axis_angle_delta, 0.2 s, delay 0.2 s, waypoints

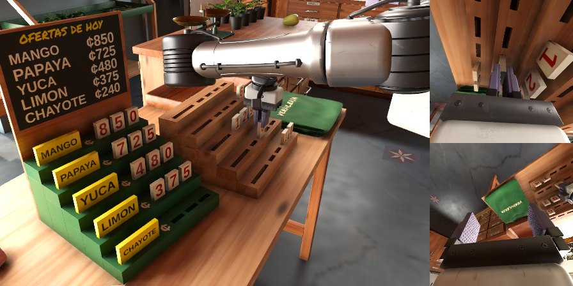R 359 -269 428, 0 0 -100, 0 100 0, 94. L 472 54 115, 0 0 -100, 92 40 0, 9. Camera -179 747 573, 68 -54 -49, -62 -78 1

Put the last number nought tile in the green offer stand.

right position: 0.1 0.1 0.0; rotation: 0.03 -0.05 -1.00 0.5
left position: -2.0 4.9 5.3; rotation: 0.53 0.46 -0.71 0.7; gripper: 0.0
